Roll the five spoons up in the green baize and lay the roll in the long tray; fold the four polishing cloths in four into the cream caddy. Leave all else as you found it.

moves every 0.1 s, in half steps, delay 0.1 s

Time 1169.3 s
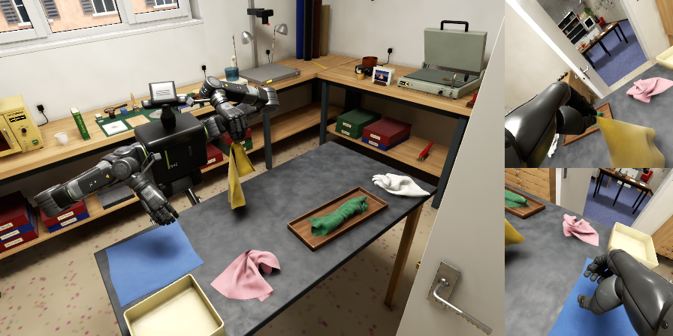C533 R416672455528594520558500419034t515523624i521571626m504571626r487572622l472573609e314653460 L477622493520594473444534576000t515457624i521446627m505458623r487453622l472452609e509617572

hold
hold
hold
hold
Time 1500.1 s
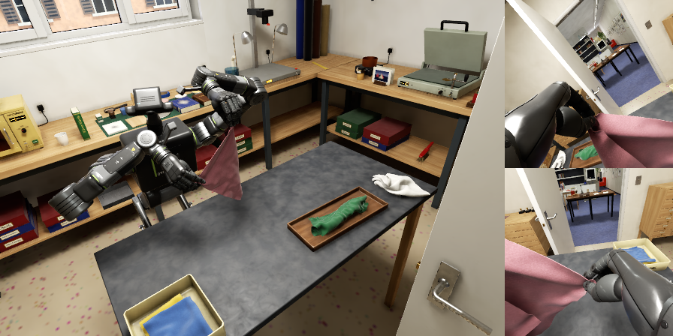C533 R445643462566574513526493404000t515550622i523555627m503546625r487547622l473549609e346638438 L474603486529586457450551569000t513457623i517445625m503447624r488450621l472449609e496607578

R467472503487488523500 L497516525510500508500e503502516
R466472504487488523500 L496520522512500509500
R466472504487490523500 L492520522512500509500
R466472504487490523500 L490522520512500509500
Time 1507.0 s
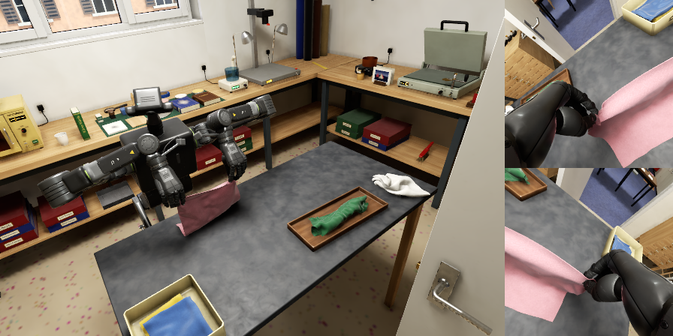C533 R425661456496599514558514420000t515551621i524555627m503546625r487547622l473549609e341629441 L469660487487599508442486580000t517454622i525445625m504448624r488451621l472449609e504624569

R519528473505500504500 L518528475505500504500i496519491e501514479
R518530475507500505500 L518528475505500504500i493518492l501501500
R520528475507500505500 L521526474505500504500i492517492
R521528474505500504500 L521528474507500505500
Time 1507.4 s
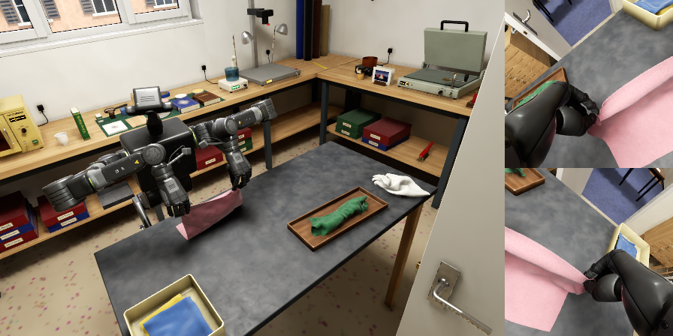C533 R429667450493598518558519420000t515551621i524555627m503546625r487547622l473549609e343632440 L473666482485598512443481580000t517454622i526446626m504449624r488451621l472449609e505627565

R519526473505500504500 L521528474507500503500i499521490
R517526472505500504500 L518526475506500502500
R517526472505500504500 L518526475505500504500
R519528473505500504500 L520526475505500504500
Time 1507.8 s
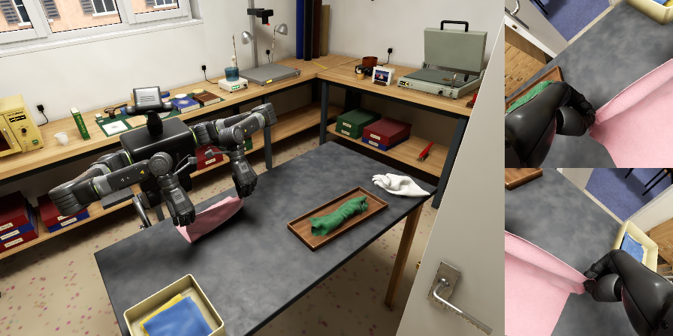C533 R434673444490597523557524422000t515551621i524555627m503546625r487547622l473549609e348636439 L477673476482597517443475579000t516453622i520444626m504449624r488451621l473450609e504631559

R520526475507500505500 L521528474505500504500
R520526475507500505500 L521528474505500504500
R519526473507500505500 L519528473507500505500
R519526473505500504500 L518526475507500505500
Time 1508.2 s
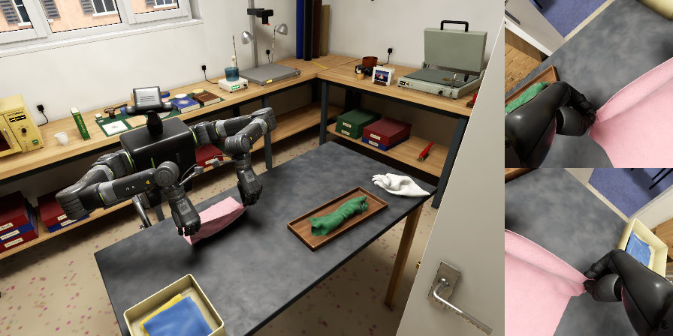C533 R438679439486595527556530423000t515551621i524555627m503546625r487547622l473549609e353639439 L482679470478595521444470577000t516453622i521444626m504449624r488451621l473450609e504634554

R519526473505500504500 L519526473507500505500
R519526473507500505500 L521524474505500504500e490508470
R519528473507500505500e528508504 L521526474507500505500
R519526473507500505500e532510506 L521524474507500505500
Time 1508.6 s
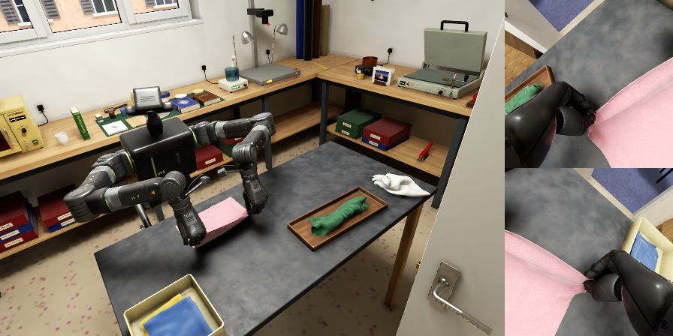C533 R441684434484594531555535424000t515551621i524555627m503546625r487547622l473549609e356642439 L485684466475594525445465576000t516453622i521443626m504449624r488451621l473450609e502636550

R519522473505500504500e534512506 L519526473507500505500
R519524473507500505500e536518507 L518524475505500504500
R518526475507500505500e538518508 L519526477507498505500
R517520478505500504500e535512509 L517520478505498504500
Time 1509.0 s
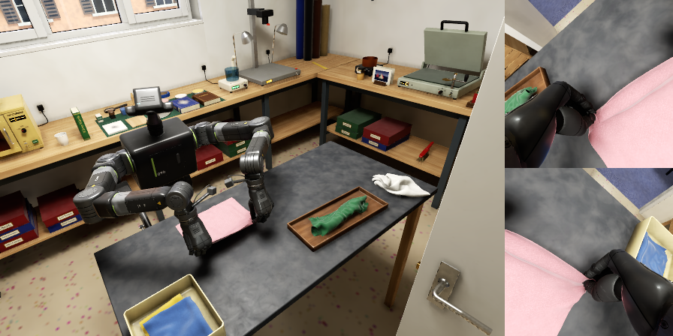C533 R446690428480591536554541426000t515551621i524555627m503546625r487547622l473549609e364645440 L489690459472591530447459574000t516453622i521443626m504449624r488451621l473450609e499640542

R513516482505500504500 L516516480506500502500
R511514483505500504500 L513512483506500502500
R511514483505502504500 L510512485505500504500
R511512483503500503500 L510514485505500504500
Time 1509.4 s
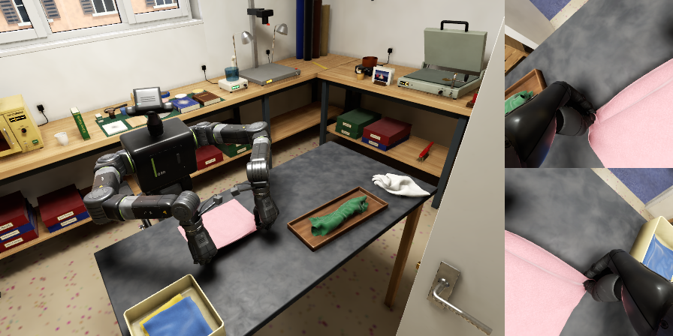C533 R448693424478589539553545428000t515551621i524555627m503546625r487547622l473549609e369646442 L492693456470589533447455572000t516453622i521443626m504449624r488451621l473450609e497641537

R512512485503500503500 L512512485
R509510488503500503500 L511510487504500501500
R507508492503500503500 L508508490503500503500
R503506493504500501500 L505506493503500503500
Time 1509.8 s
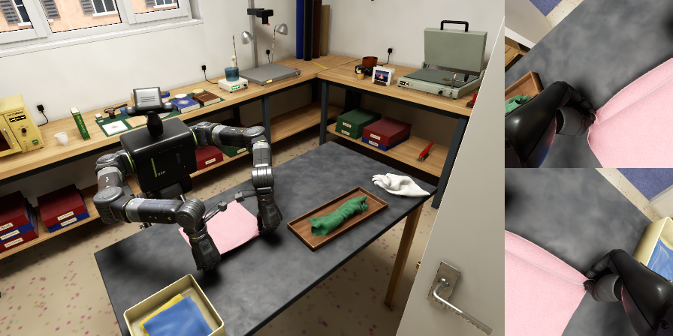C533 R451696421476587542551548429000t515551621i524555627m503546625r487547622l473549609e375648444 L494696453468588536448452571000t516453622i521443626m504449624r488451621l473450609e494644532

R502502494502500501500 L503502497
R501500498 L501500498
hold
hold
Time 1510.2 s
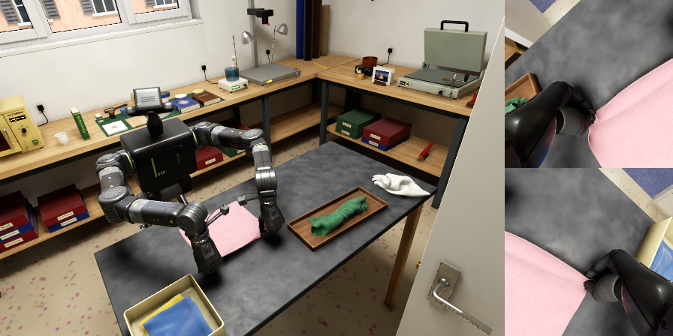C533 R452697420475587544551550430000t515551621i524555627m503546625r487547622l473549609e377649445 L495697451466586537449450570000t516453622i521443626m504448624r488451621l473450609e492645530

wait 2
Rt503519489i495478491m502494496r500502500l499502500 Lt503478488i499519492m501505498r500498501l499498501
Rt501502497i497491496m501504499r500509500l498508501 Lt501495496i500507496m501496500r499491501l498493501
Rt500482503i498509500m501520503r499518500l498516501 Lt499514502i500493499m500487501r500486501l499486501
Rt499474503i497514499m500520501r500516500l500516500 Lt499522503i501489499m500485501r500483500l500483500
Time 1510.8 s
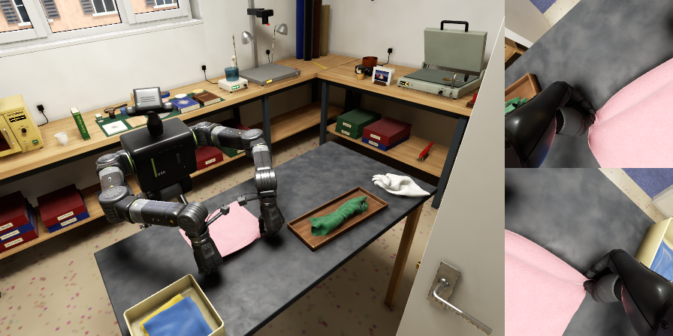C533 R452697420475587543551550430000t516551620i524556627m503547624r487552622l472554610e377649445 L495697451466587537449450570000t516453621i521442626m504447624r487447622l472446610e492645530

Rt499470505i497515499m500518501r501509499 Lt499524503i500488499m500484501r501489499l501488500
Rt499482502i498508498m501511499r501507500l501506499 Lt499514502i500492501m500493501r500493499l501492499
Rt500495501i499501499m501505500l501505499 Lt500504500i500498500r500497500
Rt500501500m501502500
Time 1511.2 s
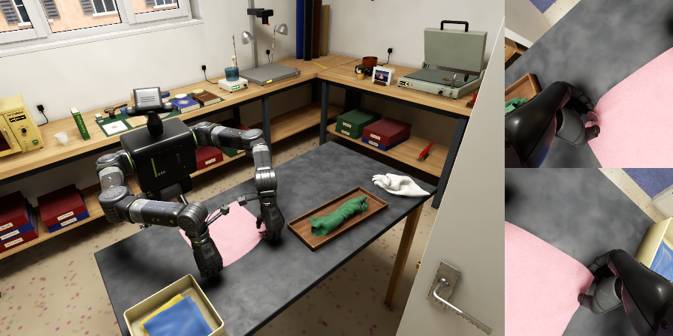C533 R452697420475587543551550430032t515523625i521570625m504569625r488567621l472568609e377649445 L496697451466587537449450570031t515476625i521431626m504431625r487432621l472430609e492645530

Li500501500m500501500
Rm500499500
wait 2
R497496501
R498494499 L499494502
R501490498496500499500 L502490501499500497500
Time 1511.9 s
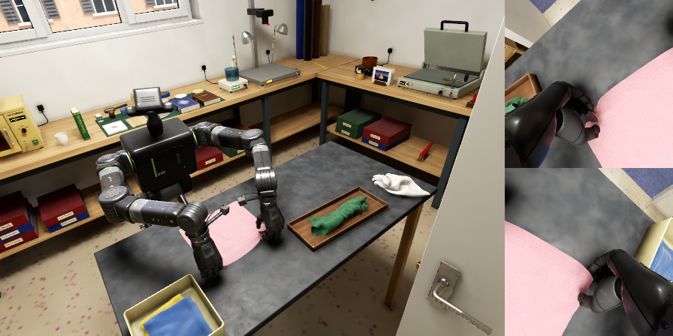C533 R452697419475587543551550430029t515525624i521568625m504568625r488569622l473571609e378649445 L496697451466587537449450570029t515475624i521431625m504432625r487431622l472429609e492645530

R501484496495500496500 L505484498495500496500
R502478494493500495500 L505478498493500495500
R500474496492500493500 L504472500490500492500
R498468499488500491500 L503466503486500491500
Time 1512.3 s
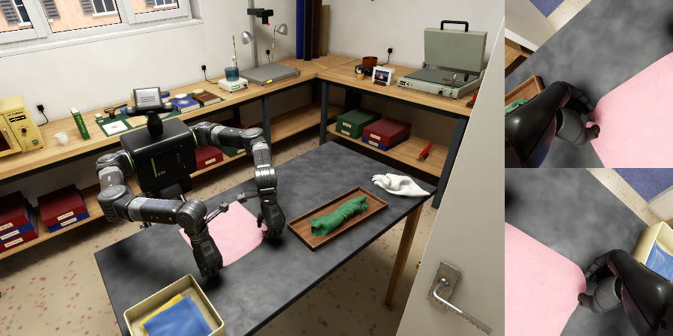C533 R453693418478589540553545428029t515525624i521568625m504568625r488569622l473571609e376647445 L497693450469589533448455572029t515475624i521431625m504432625r487431622l472429609e492643531

R494462504485500488500 L501462509485500488500
R491458514482500487500 L494460515482500487500
R485460522480500486500e446476484 L487460523480500484500
R480464531478500485500 L480464531478500483500
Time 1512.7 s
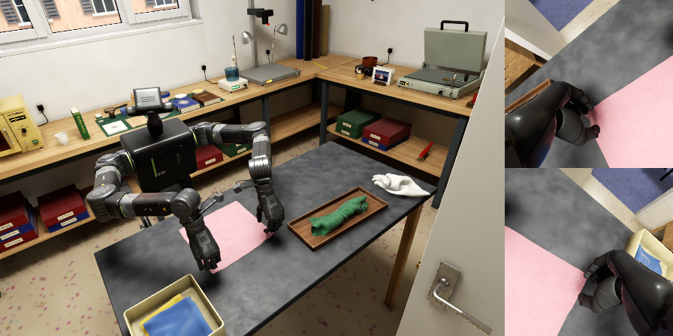C533 R452686420485595529556532423029t515525624i521568625m504568625r488569622l473571609e367643442 L497686452478595522444469577028t515475624i521431625m504432625r487431622l472429609e498639540

R475472538480500486500 L475472538480500484500e527476559
R470482544482500487500 L471482543483500487500e523478558
R469490548483500487500 L467490547485500488500e521486553
R467496547485500490500 L465496547485500488500e520494550
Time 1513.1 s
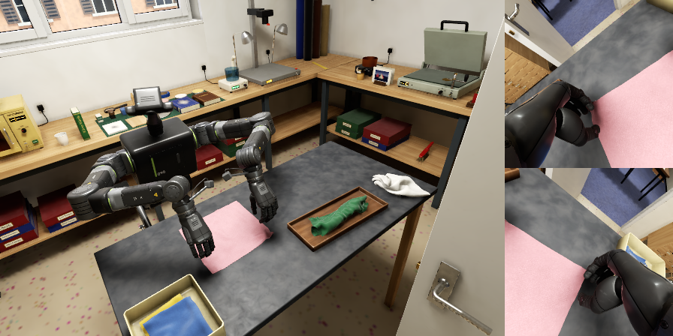C533 R447683427495599515558515420029t515525624i521568625m504568625r488569622l473571609e355640439 L492683460487599510442484580028t515475624i521431625m504432625r487431622l472429609e503635552

R468500546486500492500 L466500545487500489500
R471506543488500493500 L470506540490500492500
R475512538491500495500 L473512537492500493500
R477516532493500495500 L477516534493502495500
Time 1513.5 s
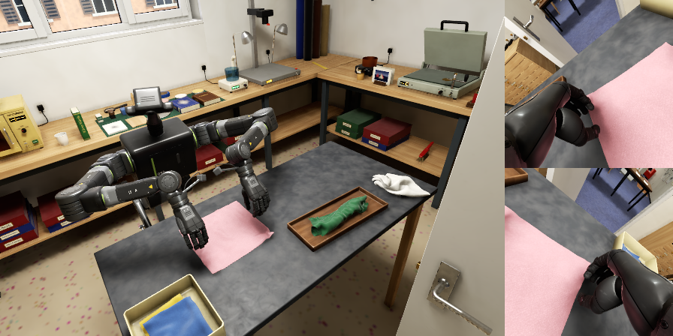C533 R441684435500600506558505419029t515525624i521568625m504568625r488569622l473571609e348640438 L486684467494600502441495580028t515475624i521431625m504432625r487431622l472429609e506635560

R480520531495500496500 L478518530495502496500
R481520529497500497500 L479518528497500497500
R481518527496500499500 L480518525497500497500
R484512520496500499500e492500499 L484514520
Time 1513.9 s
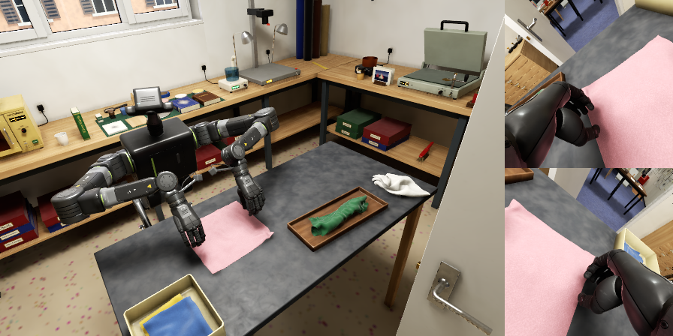C533 R438688440502600503559502419029t515525624i521568625m504568625r488569622l473571609e346642437 L483687472497600499441499581028t515475624i521431625m504432625r487431622l472429609e507636563

R490508515e494498500 L490510515498500499500e502500505
R495504509e498500499
L496500505
hold
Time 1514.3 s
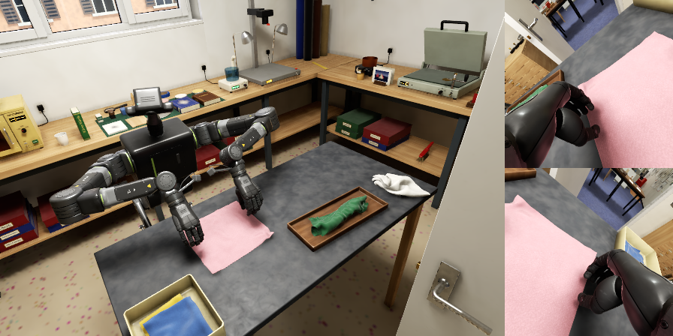C533 R437690442503600502558500419029t515525624i521568625m504568625r488569622l473571609e345642437 L481690475497600498441500581028t515475624i521431625m504432625r487431622l472429609e508637565

hold
hold
R499500502t500497500i500503500m500503500r500503500l500503500 L499500502t500503500i500497500m500497500r500497500l500497500
R499506502t500496500i500504500m500504500r500504500l500504500 L500504500t500504500i500496500m500496500r500496500l500496500
R501512503 L502512501
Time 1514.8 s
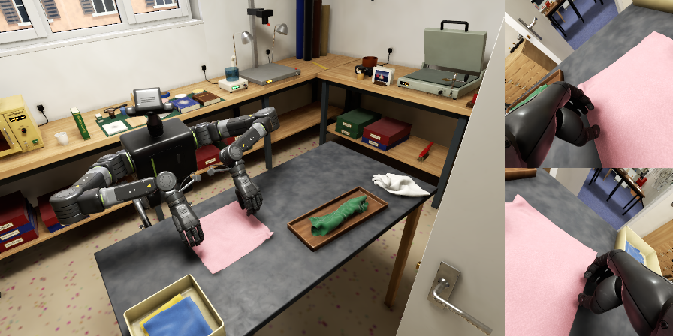C533 R437690442503600502558500419033t515523624i521571625m504570625r488571622l473573609e345642437 L481690475497600498441500581033t515477624i521429626m504429625r487429622l472427609e508637565

R503518503 L502518501
R505522504498500499500 L503524503498500499500
R505526504 L503524503
R503526503 L501524503
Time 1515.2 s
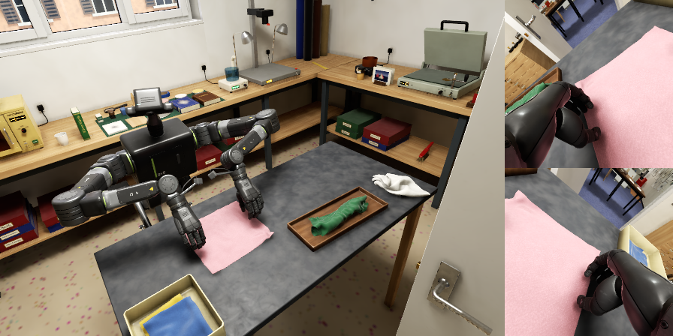C533 R438695443503600501558500419036t515521624i521572625m504572625r488573622l473575609e346644437 L482694475497600497441500581036t515479624i521428626m504428625r487427622l472426609e509639565

R503522503 L502522501
R501514503 L499516502e499500497
R501508503 L501508503e497496497
R499502502 Le499500497
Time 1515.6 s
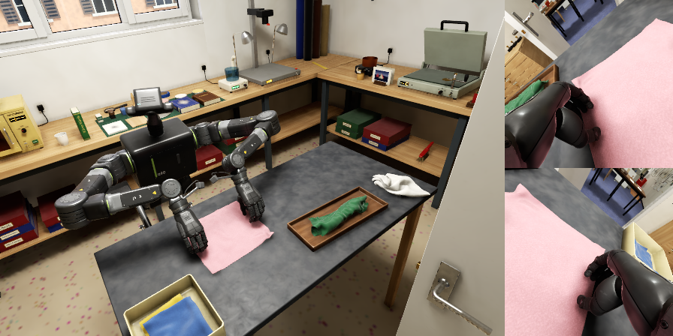C533 R439698443503600502558500419036t515521624i521572625m504572625r488573622l473575609e347646437 L482698475497600497441500581036t515479624i521428626m504428625r487427622l472426609e509641565

hold
hold
L498496499
hold
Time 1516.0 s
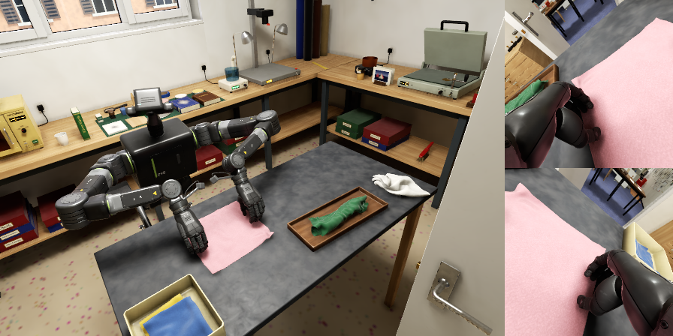C533 R439699443503600501558500419036t515521624i521572625m504572625r488573622l473575609e347646437 L482698475497600497441501581036t515479624i521428626m504428625r487427622l472426609e509641565

hold
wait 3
R497500501 L497500501
R499502502 L497502501
R499506502 L497504501
